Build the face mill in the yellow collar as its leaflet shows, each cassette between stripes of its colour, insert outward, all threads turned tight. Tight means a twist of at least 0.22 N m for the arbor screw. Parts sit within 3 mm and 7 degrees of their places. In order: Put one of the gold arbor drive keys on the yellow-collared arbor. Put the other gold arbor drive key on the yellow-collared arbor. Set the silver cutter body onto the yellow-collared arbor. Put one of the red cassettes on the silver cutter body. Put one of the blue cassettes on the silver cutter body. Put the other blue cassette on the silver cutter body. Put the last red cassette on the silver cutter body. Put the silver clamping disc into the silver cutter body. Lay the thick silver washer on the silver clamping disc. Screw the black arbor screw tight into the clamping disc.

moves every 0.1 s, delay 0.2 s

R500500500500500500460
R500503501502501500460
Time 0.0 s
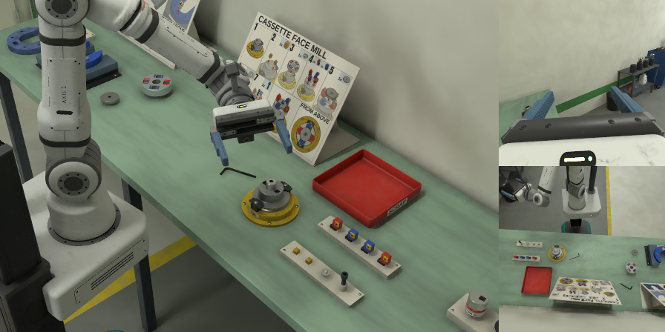C540 R502704501525507404403504475110e414645544

R502509503504503501460
R504519508508506502500
R506530513513509503460
R508541518519513503460
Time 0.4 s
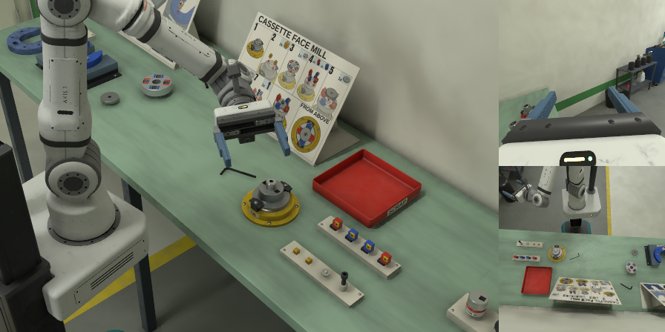C540 R503708503521513403402504479091e417645544

R510549521523516503460
R511554524526517501460
R511556525527518500468
R510555526527518498500
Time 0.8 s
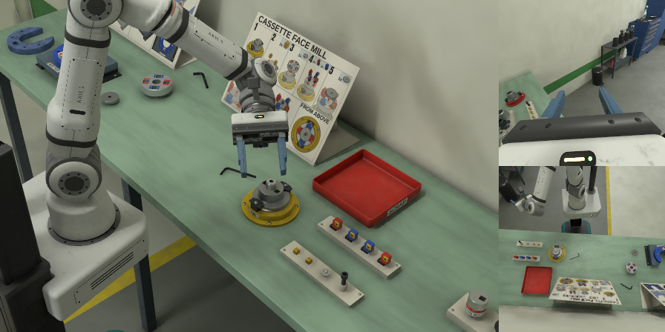C540 R506727511500542409400503501055e432648548

R512555527526518496500
R513554528526518494500
R513554528526518493500
R514553528526518491500
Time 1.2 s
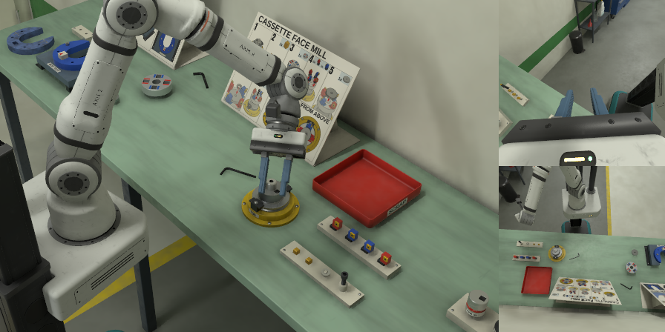C540 R511752524481575436405503531032e446654549

R515553529525518489500
R516552529524518487500
R516551529523518486500
R516550527521517485500
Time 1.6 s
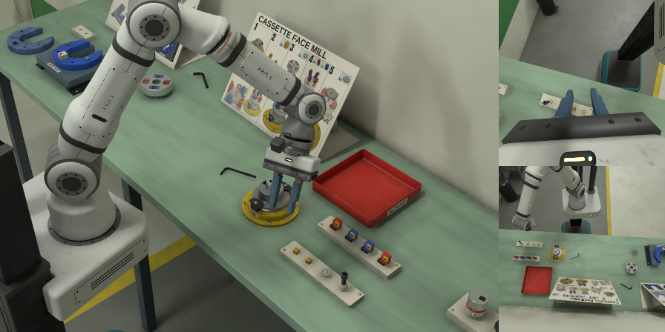C540 R518774536482594470417502555032e456659547

R515548525519516485500
R513542520515513487500
R510533514511510490500
R505524509507506494500
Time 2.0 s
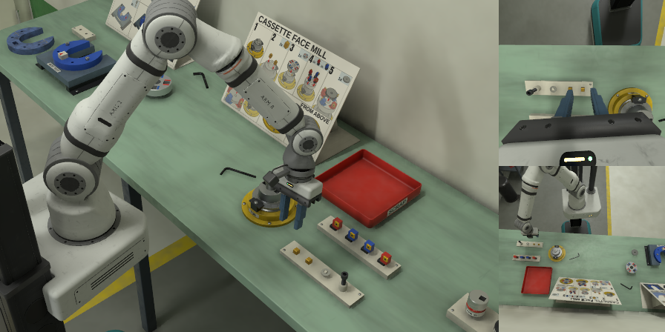C540 R523790544494600494430501571032e463664544

R502515504
R500507501501500498500
R500502500
hold
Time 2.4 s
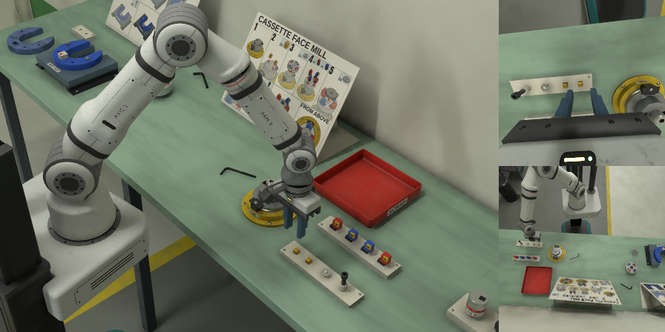C540 R525798547500600500434500575032e467666544

hold
hold
R501505500
R502512501
R504521502
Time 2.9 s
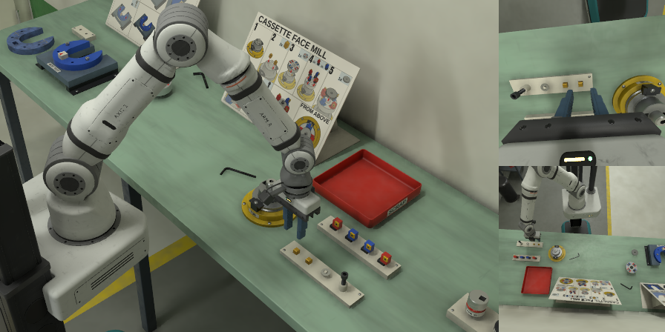C540 R525798547500600500433500575032e467666544

R506527502
R505529502
R504526501
R501519501500500500500
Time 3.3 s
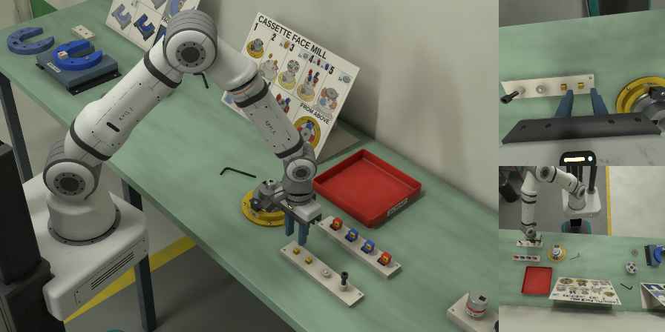C540 R526807547500600500433500575032e474673545

R500512500
R500506500
hold
hold
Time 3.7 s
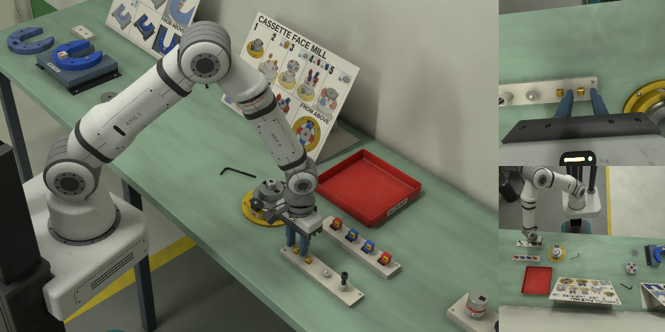C540 R527814548500600500433500575032e478676545

R500499500500500500468
hold
hold
hold
hold
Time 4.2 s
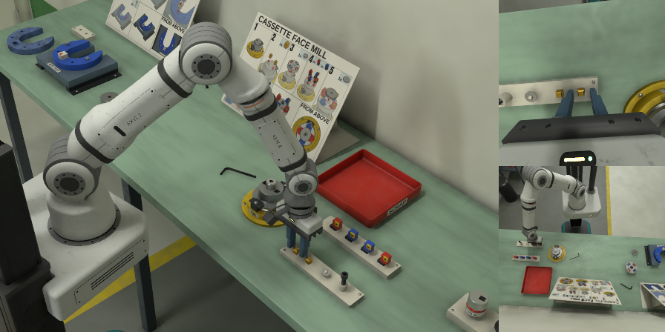C540 R527814548500600500433500575017e478676545

hold
hold
hold
R499497500
R499492501
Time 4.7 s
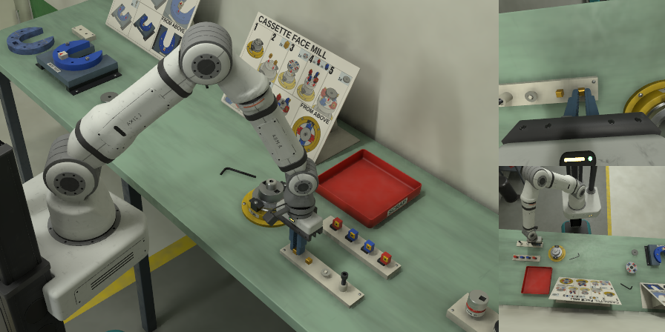C540 R527814548500600500433500575011e478676545

R499485502500502500500
R498481504500505500500
R497478509500511500500
R496477515501518500500
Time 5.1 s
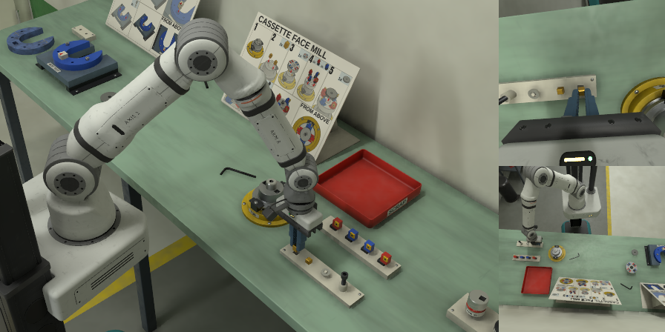C540 R527809548500600500436500577011e474673545

R494478522501526500500
R493481527501532500500
R491483531500535500500
R491483532501537501500
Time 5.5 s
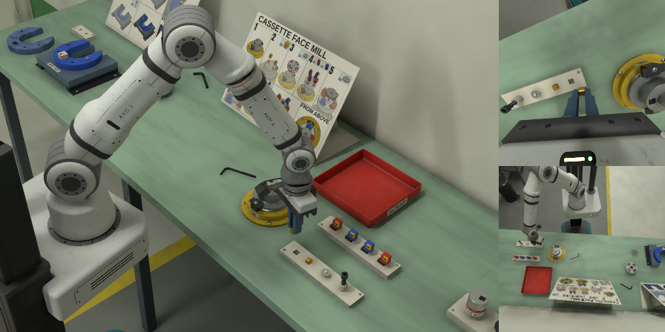C540 R524800556500600500465500594011e468668549

R491483532501537500500
R491483531501538500500
R491483532501537500500
R491484532501537500500
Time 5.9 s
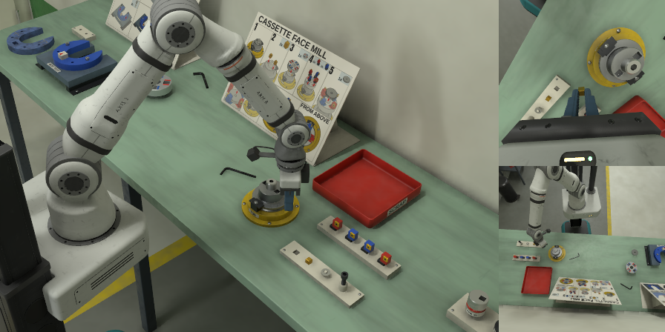C540 R520793571500600499523501597011e462664555

R492486530501536500500
R492489527501533500500
R494494522501526500500
R495500516500519500500
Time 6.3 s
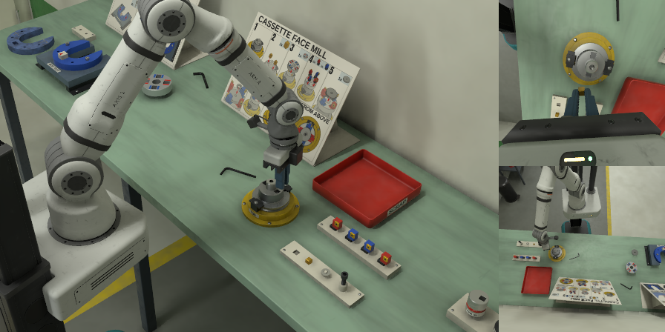C540 R517787583500600500565500576011e457661560

R497505509500511500500
R499506504
R500504500501501500500
hold
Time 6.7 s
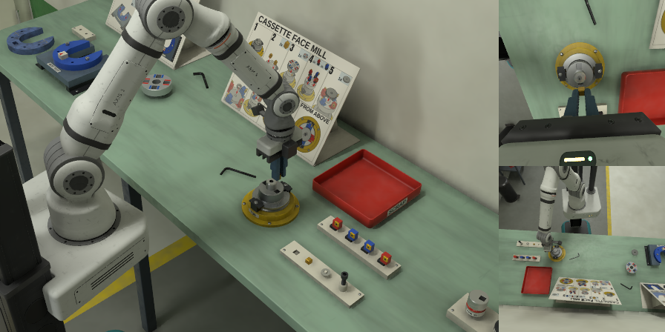C540 R516789586500600500575500567011e457662562

hold
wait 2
R499502499
R499505498
R499511497
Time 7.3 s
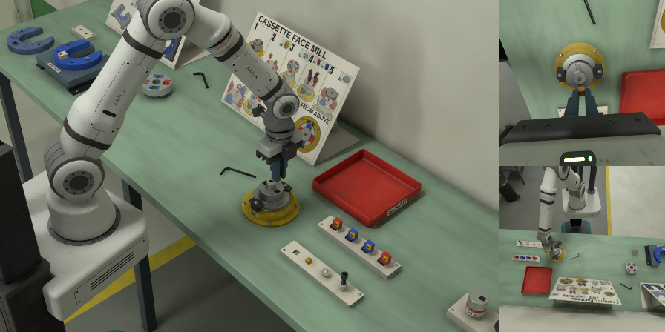C540 R516789586500600500575500567011e457662562

R499515497
R499517498
R500515500
R500513500
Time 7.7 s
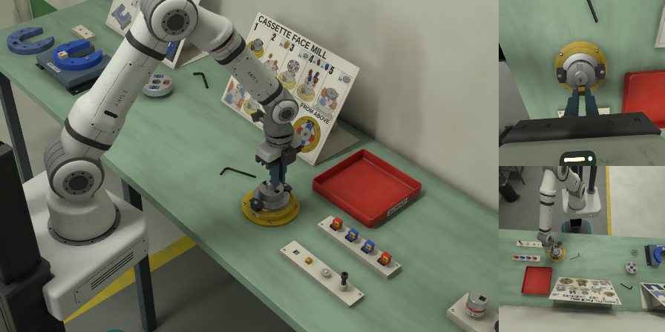C540 R515794585500600500575500567011e460664563

R500510500
R500507500
R499505500
R499503500
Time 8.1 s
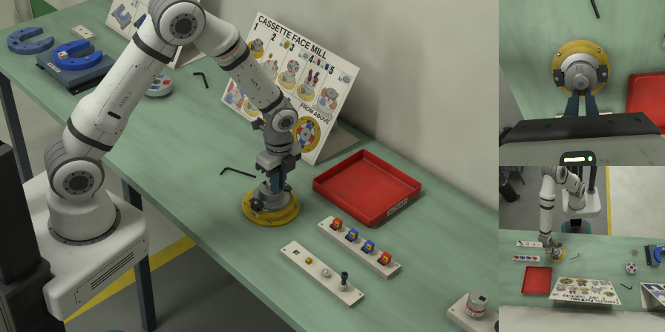C540 R516799585500600500575500567011e463666564

hold
hold
R499501500500500501513
hold
hold
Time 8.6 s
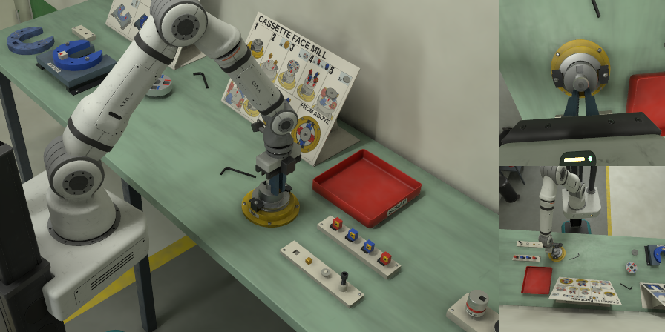C540 R516800585500600500575500567011e463667564

hold
R500498500
R500494500
R500487499
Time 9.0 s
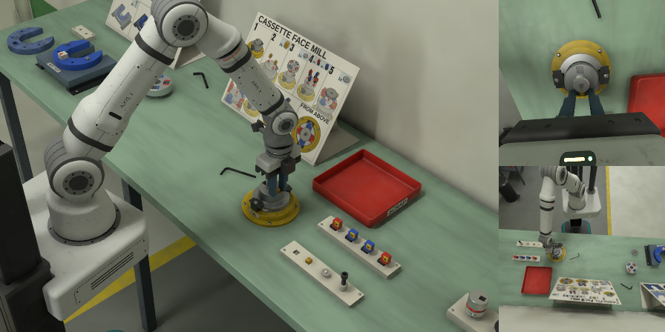C540 R515800585499600500575500567024e463667564

R501481497
R504480489
R508485479
R513494467499500500508
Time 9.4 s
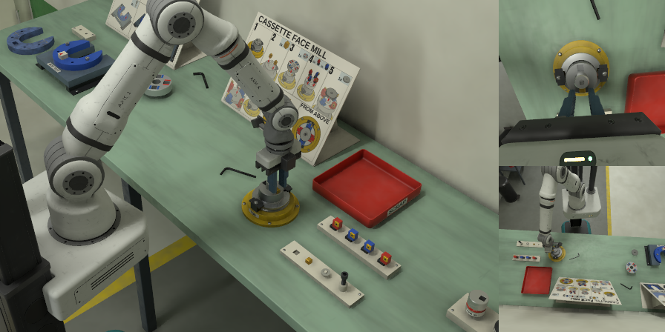C540 R516794583500600500575500567024e460664562

R517504456
R520511448
R521515444
R521516445
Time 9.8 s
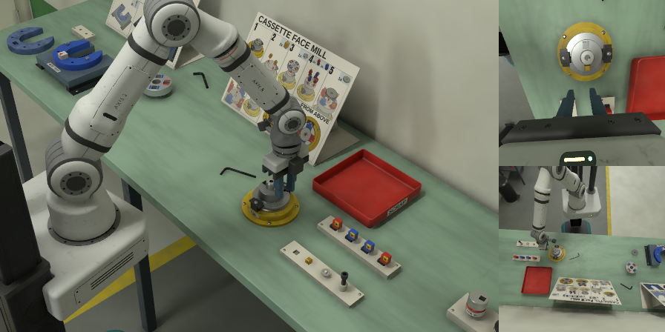C540 R522794567500600500575500567032e463665554

R520517447
R517517454
R513517465
R509515478
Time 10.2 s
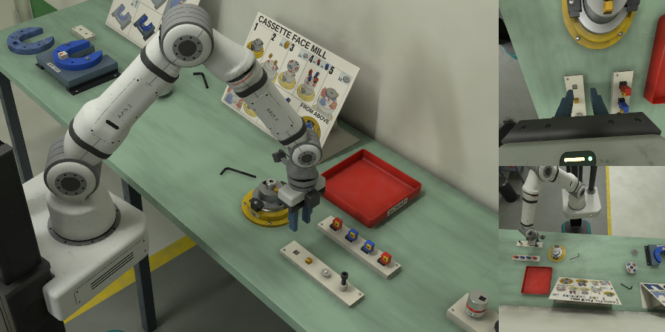C540 R531801546499600500575500567032e471670543

R504512489
R501507496
R500503500
hold
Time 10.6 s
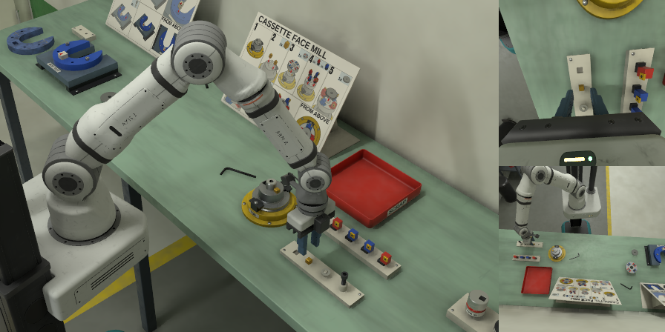C540 R533806540500600500575500567032e475674540

hold
hold
hold
R500504500
R500509499
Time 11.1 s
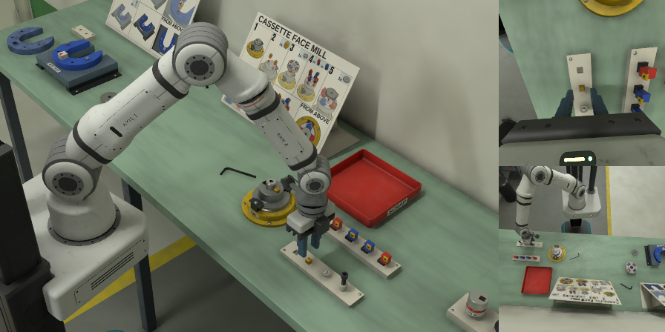C540 R533806540500600500575500567032e475674540

R500514499
R500517499
R500515500
R500511500
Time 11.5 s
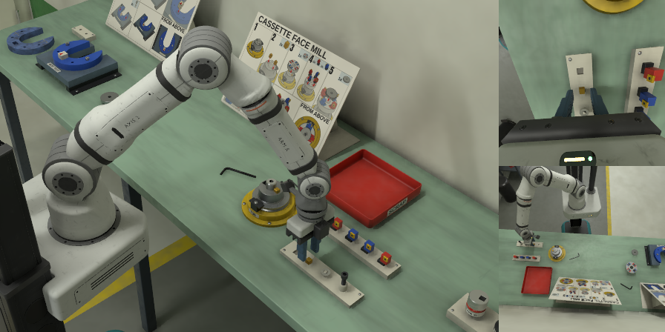C540 R533811540500600500575500567032e478677540

hold
hold
hold
R500500500500500500468
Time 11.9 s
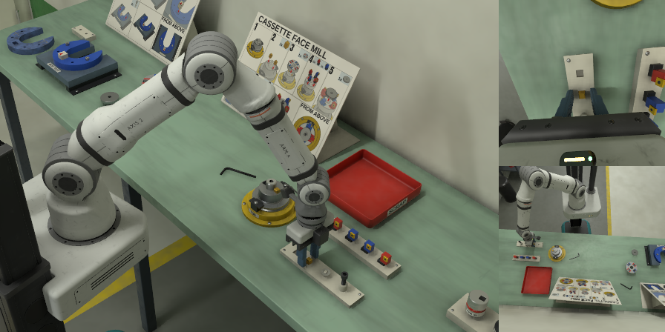C540 R533814540500600500575500567032e480679540

hold
hold
hold
hold
hold
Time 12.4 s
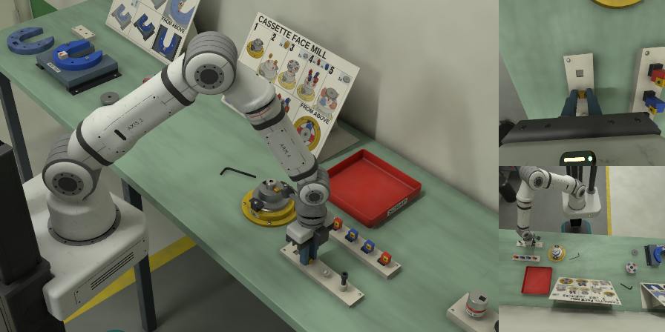C540 R533814540500600500575500567011e480679540

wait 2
R500496500
R499492500
R498485503
R497479507
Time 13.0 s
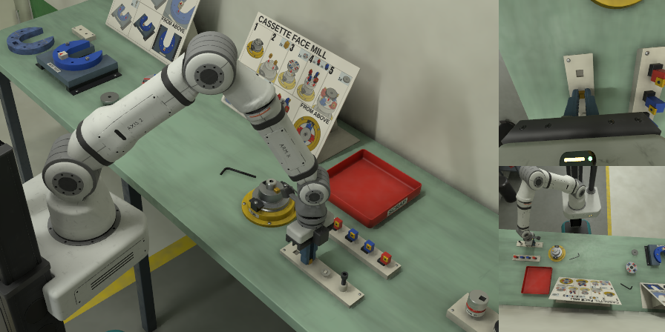C540 R533813540500600500575500567011e479678540

R493475516
R487474526
R482475539
R478477548
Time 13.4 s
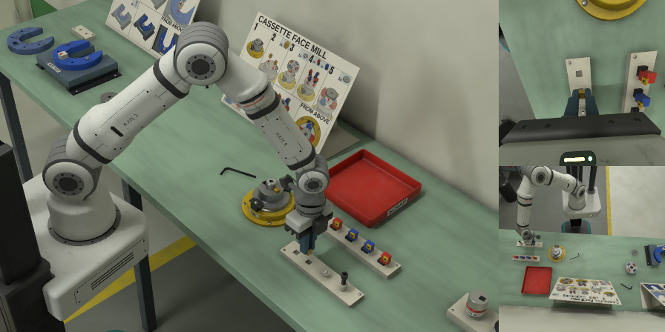C540 R531805544500600500575500567011e473671544

R476478552
R475479553
R475479553
R475481553
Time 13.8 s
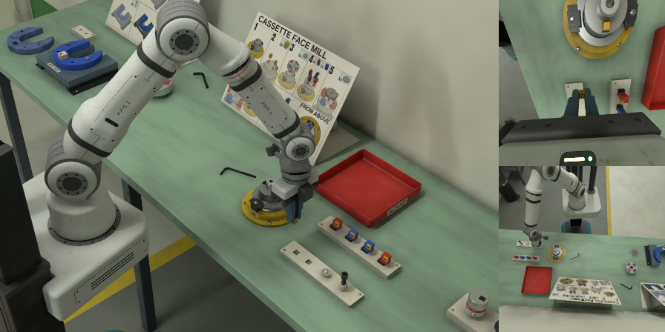C540 R521794566500600499575501567011e462664554

R476487552
R478495548
R482504539
R487510528
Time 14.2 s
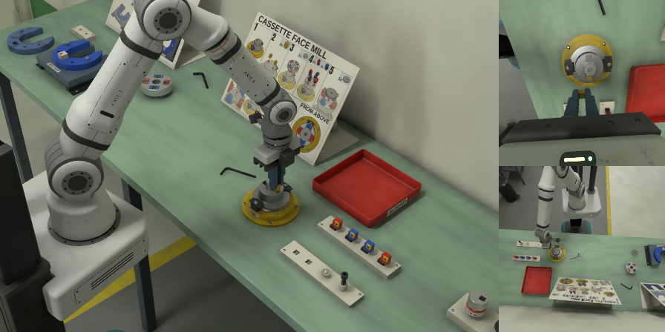C540 R512789584500600499575501567011e454660562

R493512516
R497510507501500500500
R500506501
hold
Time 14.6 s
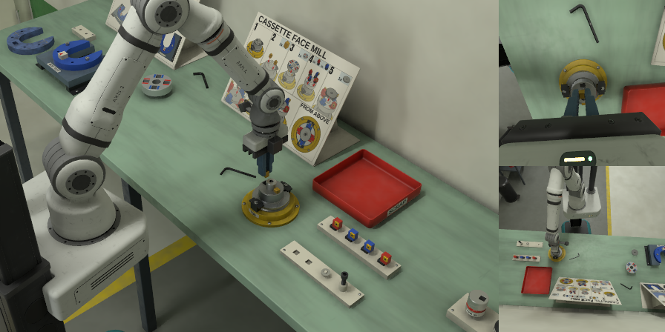C540 R507793594500600499575501567011e455662567

hold
hold
hold
R500502500
R500505500
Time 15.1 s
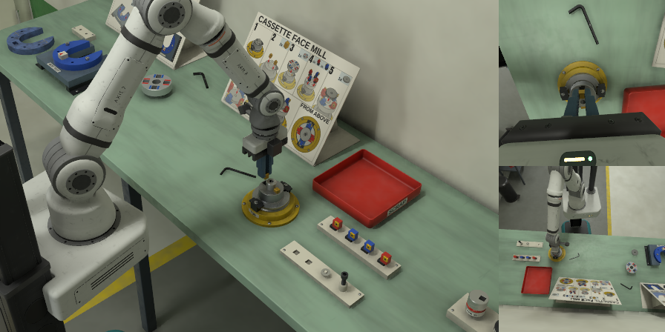C540 R507793594500600500575500567011e455662567

R500508500
R499510499
R499511499
R500510500
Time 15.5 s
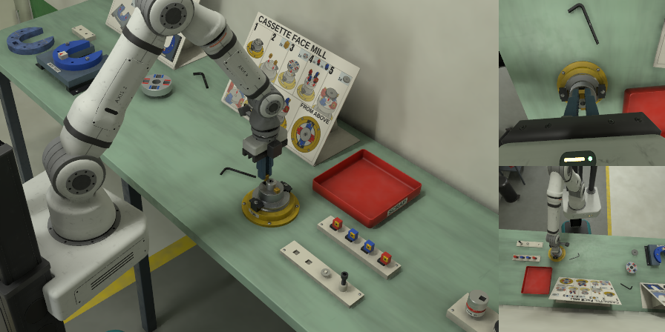C540 R507796594500600500575500567011e457664568

R501508500
R500506500
hold
hold
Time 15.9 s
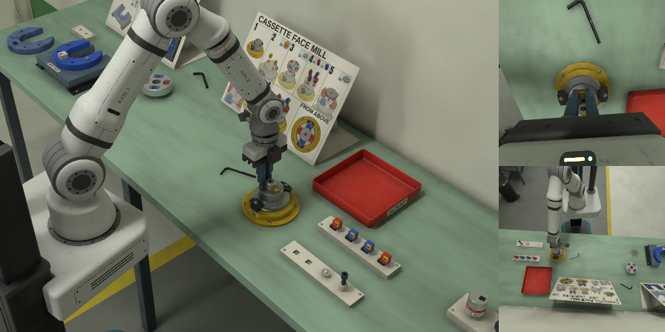C540 R507800594500600500575500567011e459665569

R500501500500500500513
hold
hold
hold
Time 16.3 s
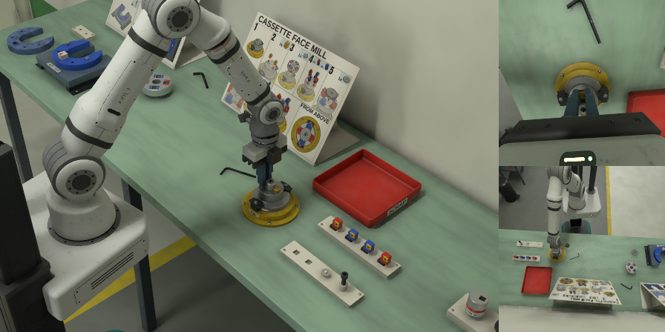C540 R507800594500600499575500567018e459665569

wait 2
R500498500
R500494500
R499488501
R498481502501500500500
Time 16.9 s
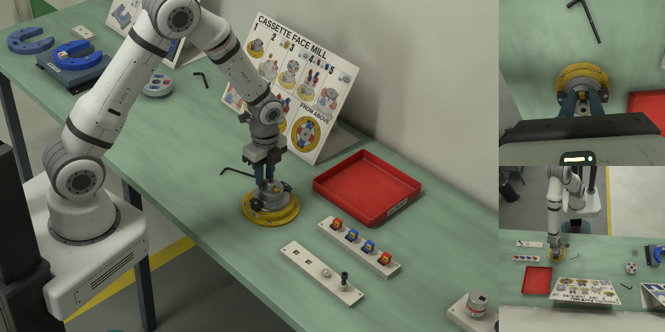C540 R507800594500600500575500567024e459665569

R494478508501501501500
R488480517502502502500
R480487530504502504540
R473495541506503505540
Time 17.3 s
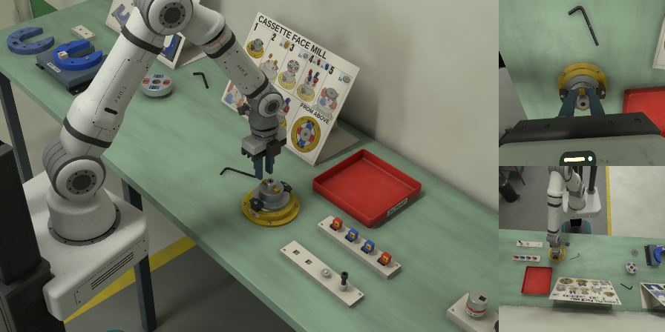C540 R506792596499600501575500566024e453661568

R469500548507504505540
R467503552507504506540
R466504553507504506540
R465504554508505506540
